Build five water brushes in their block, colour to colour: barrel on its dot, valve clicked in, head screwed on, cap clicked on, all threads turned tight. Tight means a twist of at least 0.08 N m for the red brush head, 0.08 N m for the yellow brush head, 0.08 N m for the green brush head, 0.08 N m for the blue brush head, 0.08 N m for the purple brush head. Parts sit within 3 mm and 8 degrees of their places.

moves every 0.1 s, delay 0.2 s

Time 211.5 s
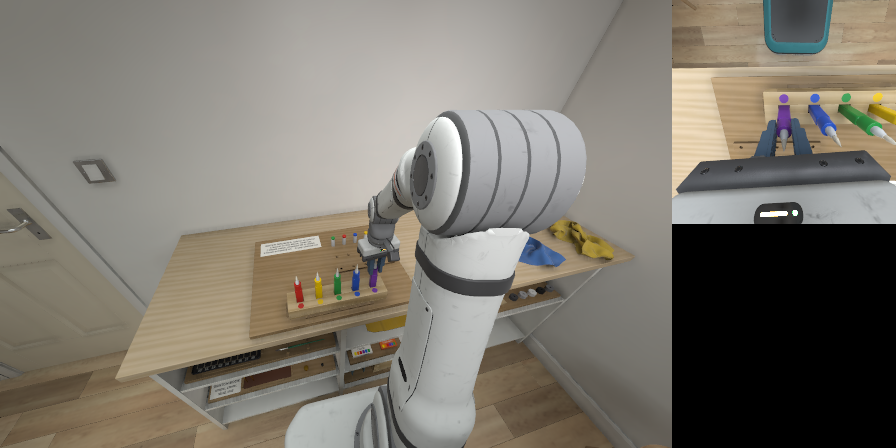C538 R529638363500600499405500469020e529520291

hold
R500500500500500500500
hold
hold
hold
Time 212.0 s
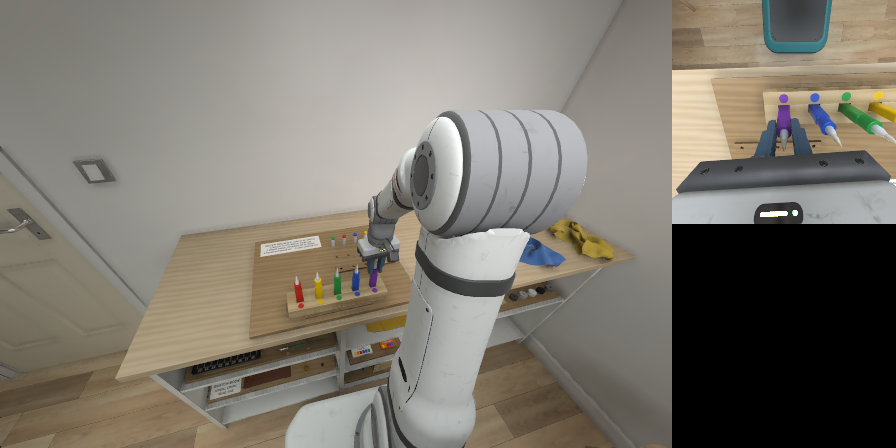C538 R529638363500600500404500471020e529520290

R500501501500488500510
R500502501500473500507
R500502501500459500500
R500502500500448500500
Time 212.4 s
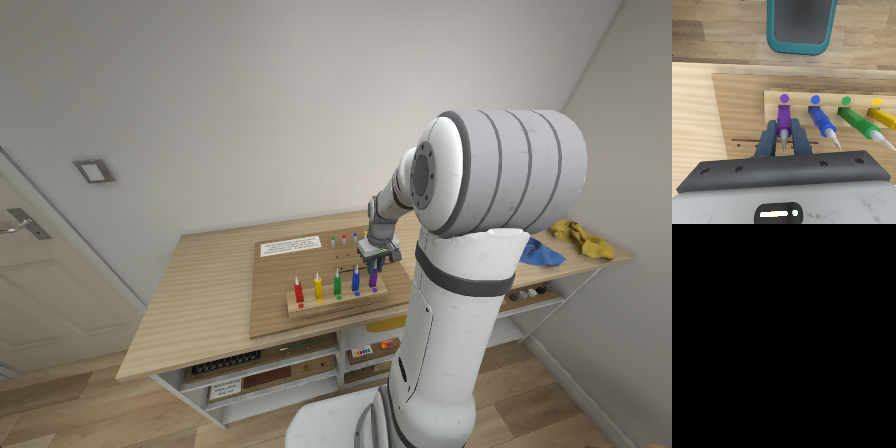C538 R529638363500600500407500464020e529520290

R500500499500443500500
R500499500500441499500
R500499500500441499500
R500500500500442500500
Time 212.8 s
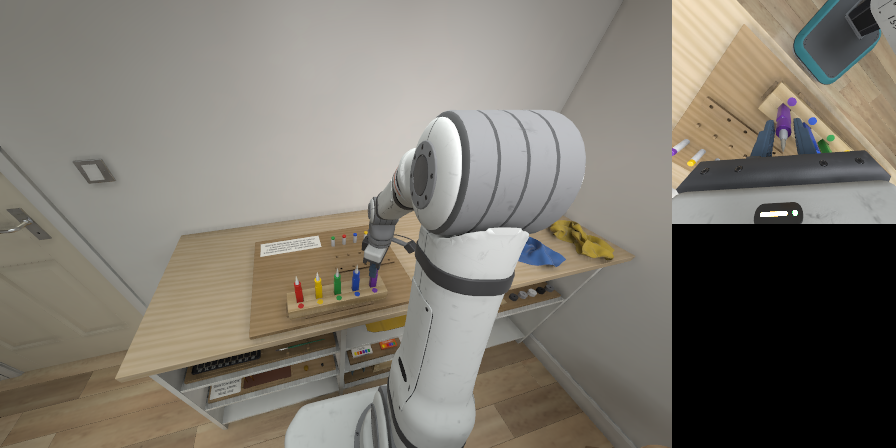C538 R529639363500600500463500407027e529520291

R500500500499442500500
R500500500499442499500
R500500500500441499500
R500500500500441500500
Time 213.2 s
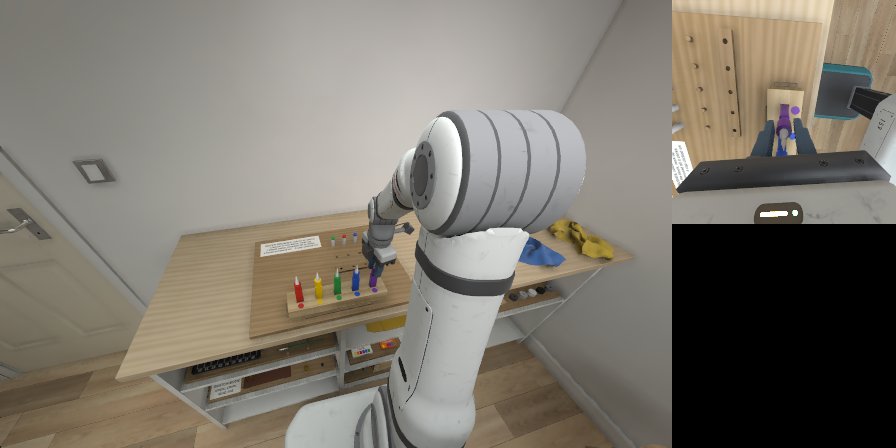C538 R529639363500600500548500412027e529520291

R500500500499442500500
R500500500499442499500
R500500500500442499500
R500499499500442500500
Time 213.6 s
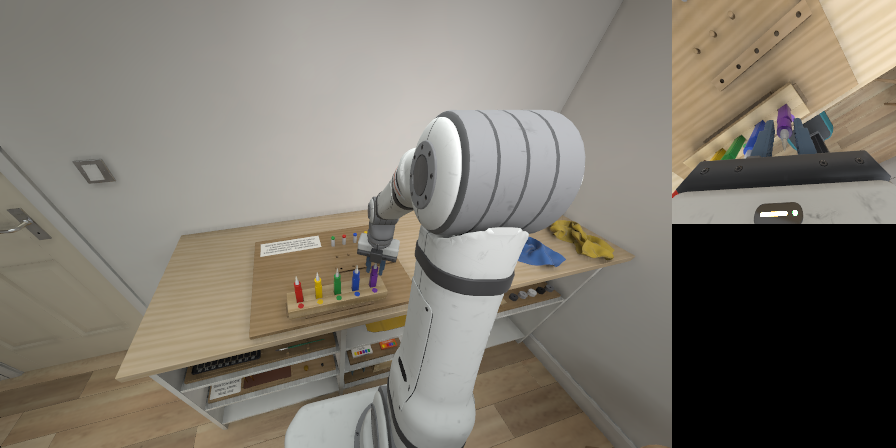C538 R529639363500600500598500481027e529520291

R500500500499442500500
R500500500500441499500
R500500500500441499500
R500499500500442500500
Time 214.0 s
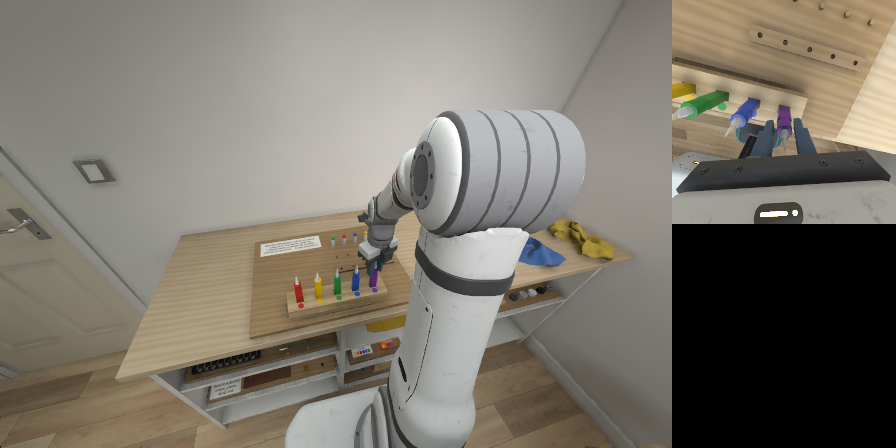C538 R529639363500600500577500563027e529520291

R500500500499442500500
R500500500499442499500
R500500500500442499500
R500500500500441500500
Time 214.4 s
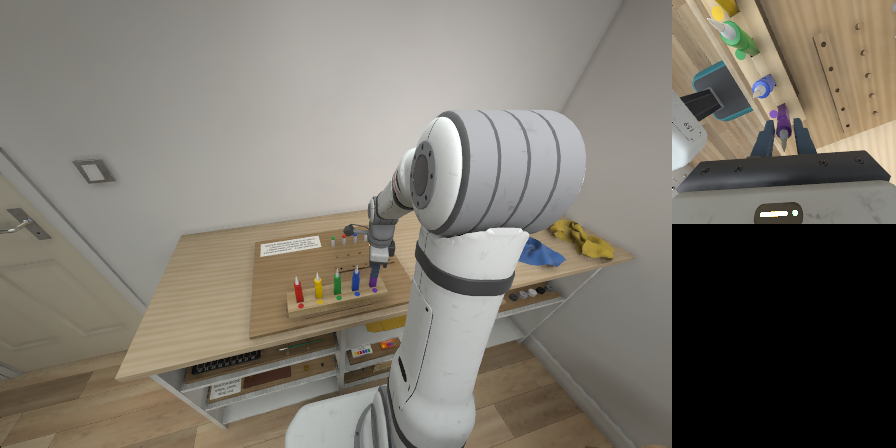C538 R529639363500600500501500600027e529520291

R500500500500441500500
R500500500500444499500
R500500500500454499500
R500500500500469500473
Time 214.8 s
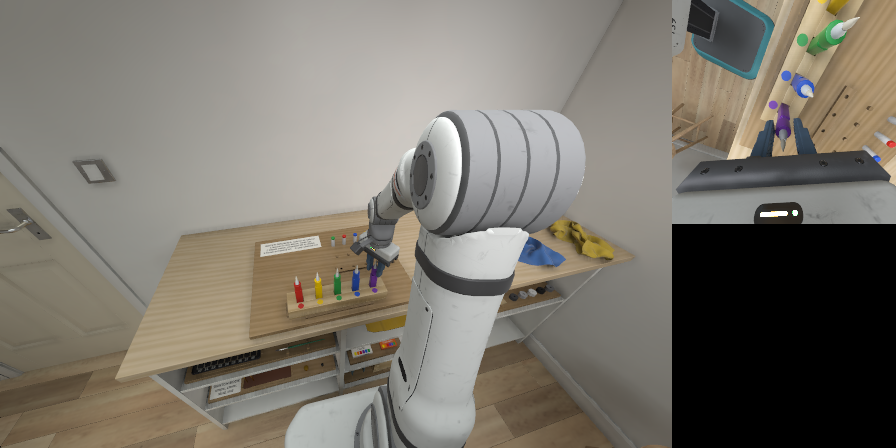C538 R529639363500600500424500565027e529520291

R500500500500494500500
R500500500500519500500
R500500500500540501500
R501500500500552501500
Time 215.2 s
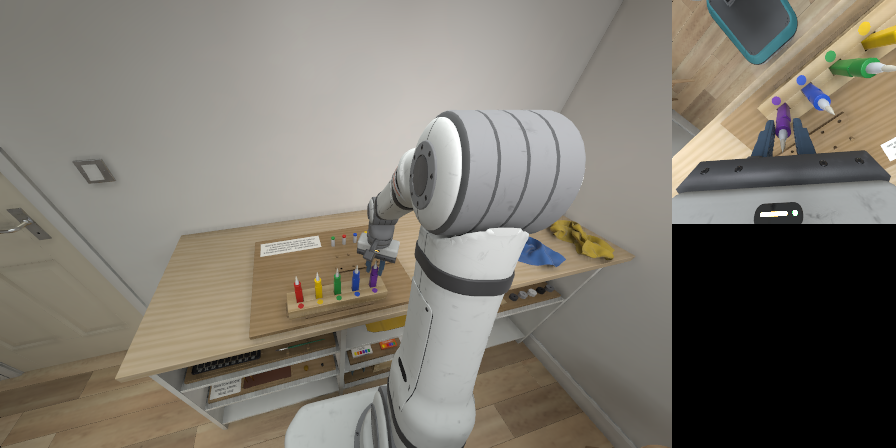C538 R529639363501600500408501540022e529520291

R500500500500557500500
R500500500501559500500
R500500500501559500500
R500500500501558501500
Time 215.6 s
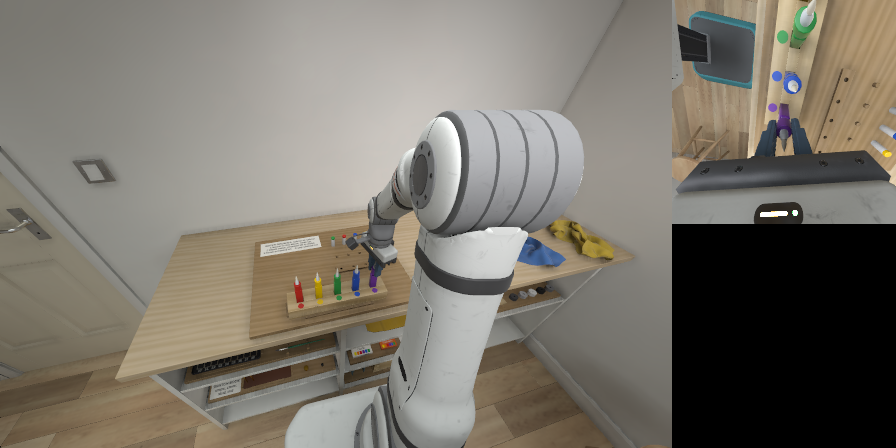C538 R529639363501600500462501593020e529520291

R500500500500558501500
R500500501501558501500
R499500501501559501500
R499500501501559501500
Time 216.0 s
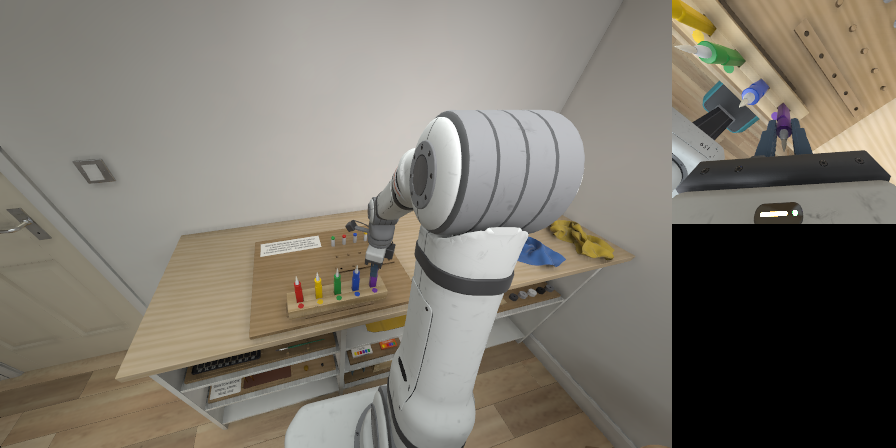C538 R530639362500600499547500588020e529520291

R500500501501558500500
R500500500501558500500
R500500500501558501500
R500500501501559501500
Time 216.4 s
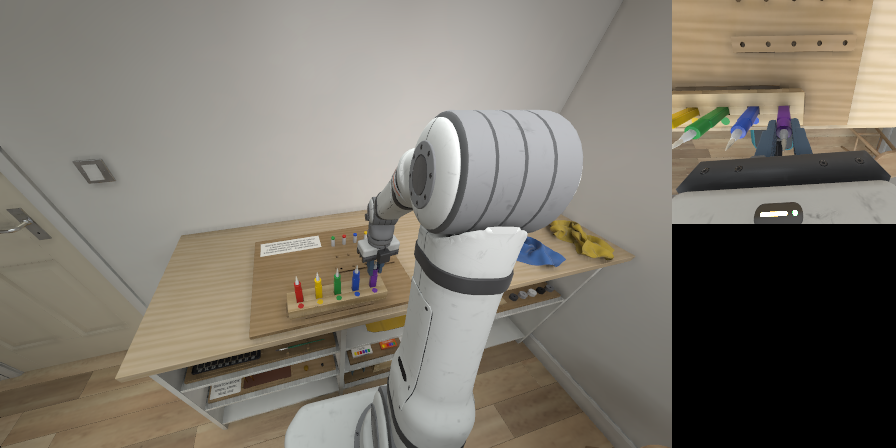C538 R529639363501600499598499520020e529521291

R500500501501559501500
R500500501501558500500
R500500500501558500500
R500500500501558500500
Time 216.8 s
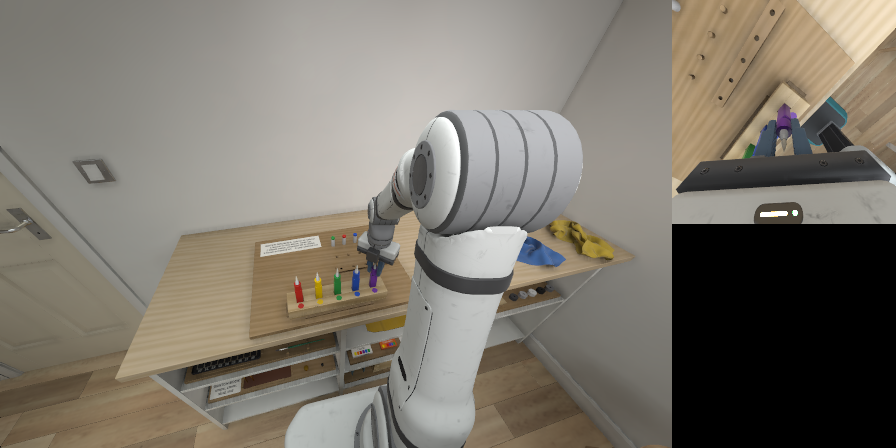C538 R529639363500600499578499437020e529521291

R500500501501559500500
R500500501501559500500
R500500500501558500500
R500500500501558500500
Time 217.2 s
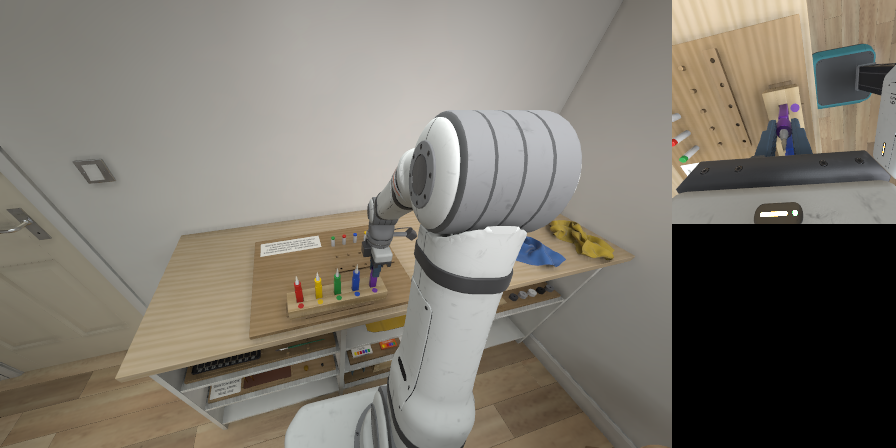C538 R529639363501600499501499400020e529521291

R500500500501558500500
R500500501501557500500
R500500500501547500500
R500500500501531500510
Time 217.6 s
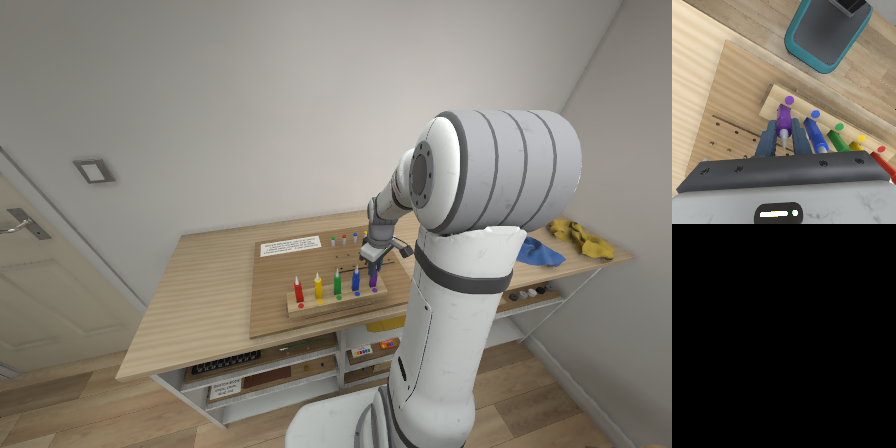C538 R529639363500600499425500434020e529521291

R500500500501505500507
R500500501500481500500
R500500501500460500500
R501500500500447500500
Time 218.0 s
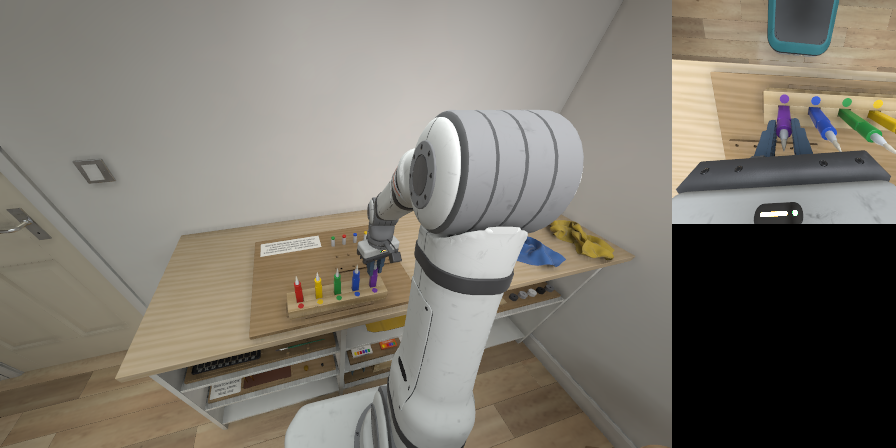C538 R529639363500600500407500463021e529521291

R501499499500442499500
R500499500500441499500
R499500500500440500500
R500500500499440500500
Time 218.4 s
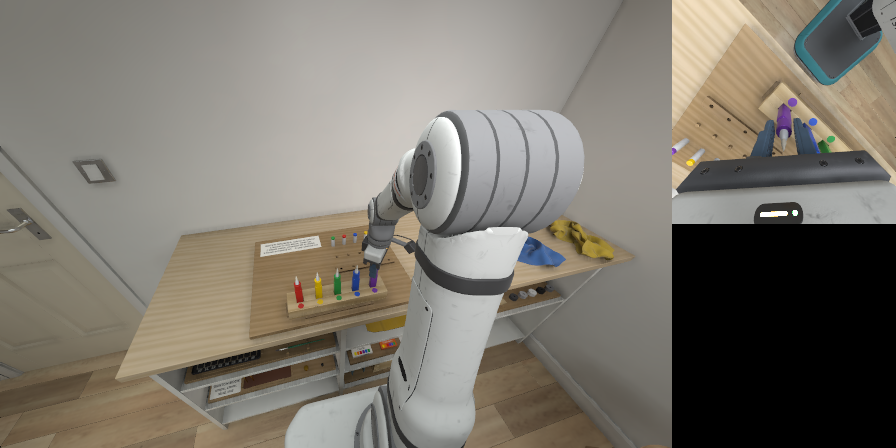C538 R529639363501600500454500411027e529520291

R500500500499441499500
R500500500500441499500
R500500500500441500500
R500500500499441500500
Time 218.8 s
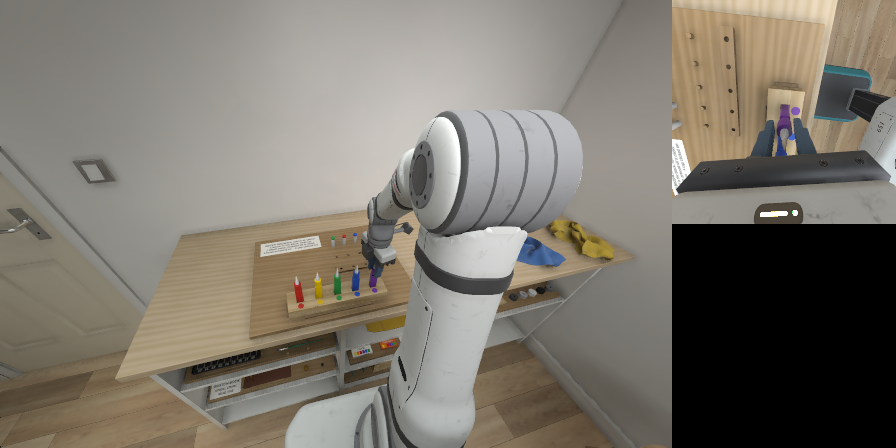C538 R529639363501600500551500414027e529521291

R500500500499440499500
R500500500500440499500
R500499499500441500500
R500499500500441500500
